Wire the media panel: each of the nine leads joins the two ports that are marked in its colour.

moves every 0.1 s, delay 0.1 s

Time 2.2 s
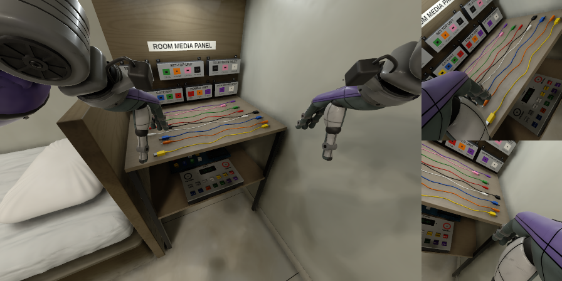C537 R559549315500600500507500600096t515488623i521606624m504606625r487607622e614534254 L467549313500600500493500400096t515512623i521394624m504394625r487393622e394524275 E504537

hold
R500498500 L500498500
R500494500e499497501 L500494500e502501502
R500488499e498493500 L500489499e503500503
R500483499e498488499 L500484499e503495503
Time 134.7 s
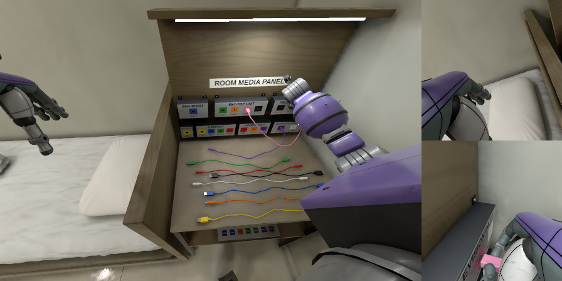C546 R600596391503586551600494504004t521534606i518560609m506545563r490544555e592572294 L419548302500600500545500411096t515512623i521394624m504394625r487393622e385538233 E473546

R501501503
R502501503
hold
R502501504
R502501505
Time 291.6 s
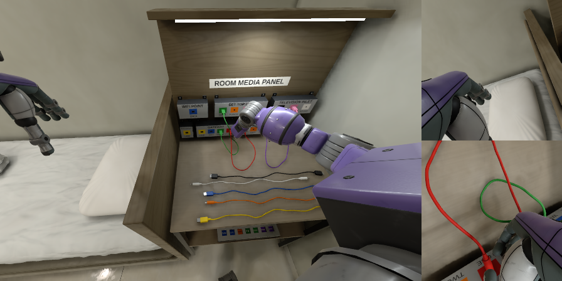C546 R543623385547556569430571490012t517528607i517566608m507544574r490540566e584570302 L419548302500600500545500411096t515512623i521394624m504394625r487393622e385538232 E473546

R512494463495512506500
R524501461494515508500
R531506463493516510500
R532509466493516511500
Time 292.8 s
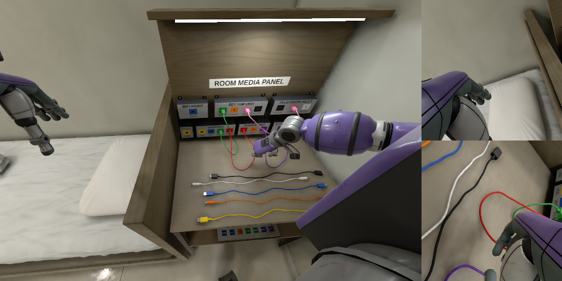C546 R563630347542588523410537523012t517528607i517566608m507544574r490540566e610544286 L419548302500600500545500411096t515512623i521394624m504394625r487393622e385538233 E473546

R486506482493514513500
R483505483493514513500
R482504485493514513500
R481504486493515513500
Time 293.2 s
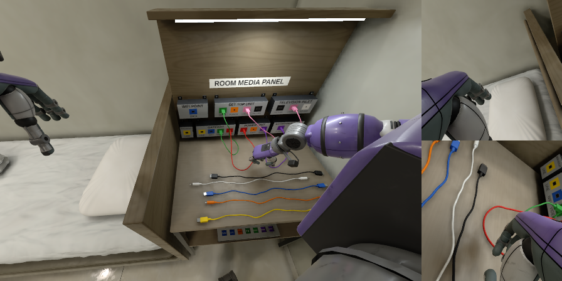C546 R556634337526596505411523540012t517528607i517566608m507544574r490540566e611540286 L419548302500600500545500411096t515512623i521394624m504394625r487393622e385538233 E473546

R480504486494515514500
R480504486494515513500
R481503488494515513500
R479503488494515513500
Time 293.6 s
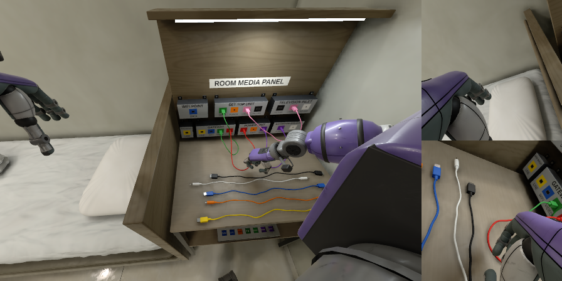C546 R548635332510599494417512555012t517528607i517566608m507544574r490540566e611541286 L419548302500600500545500411096t515512623i521394624m504394625r487393622e385538233 E473546

R479502488495515512500
R479502487495516512500
R479502486495516512500
R478503485495516511500
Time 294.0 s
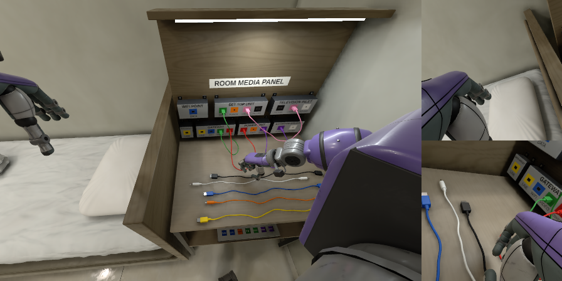C546 R538636326487598485432502573012t517528607i517566608m507544574r490540566e612546283 L419548302500600500545500411096t515512623i521394624m504394625r487393622e385538233 E473546

R476502484496517511500e503529479
R476502483497518511500e503538468
R475502482497518511500e500547457
R475502480497518510500
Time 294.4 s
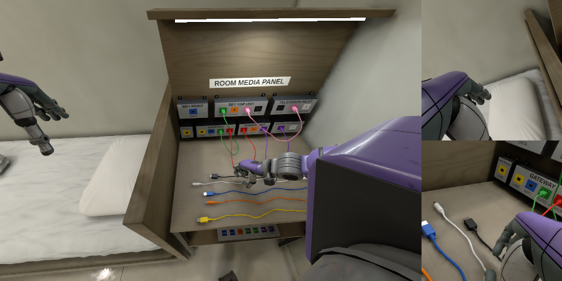C546 R528637320471594484449498586012t517528607i517566608m507544574r490540566e612555275 L419548302500600500545500411096t515512623i521394624m504394625r487393622e385538232 E473546

R474502477498518510500
R473503473498518509500
R472503471499518509500
R473505470500518508500
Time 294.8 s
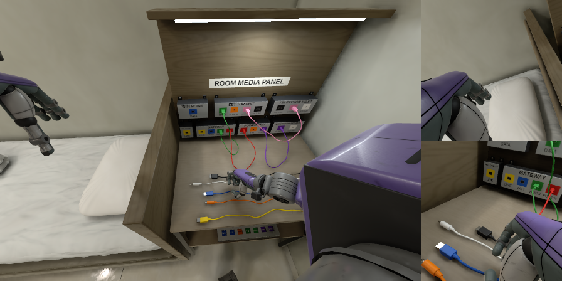C546 R517638311455589491472496596012t517528607i517566608m507544574r490540566e607577252 L419548302500600500545500411096t515512623i521394624m504394625r487393622e385538233 E473546

R476508470500516507500
R483511478500511504500
R490513486500505502500
R496509495
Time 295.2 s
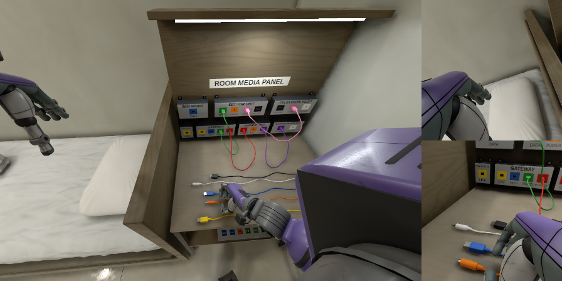C546 R507641300446584502495495600012t517528607i517566608m507544574r490540566e590591225 L419548302500600500545500411096t515512623i521394624m504394625r487393622e385538233 E473546

R499504498500500501500
hold
hold
R489497505
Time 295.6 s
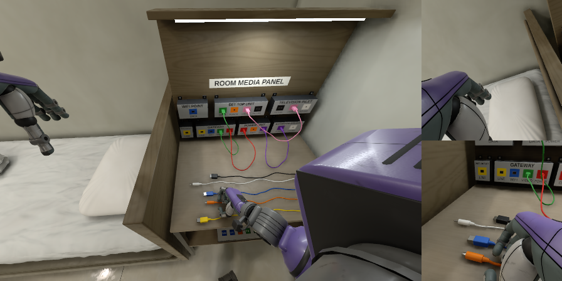C546 R507643299445584502496495600012t517528607i517566608m507544574r490540566e589591223 L419548302500600500545500411096t515512623i521394624m504394625r487393622e385538233 E473546

R480495509
R483499508
R494506503
R499508500
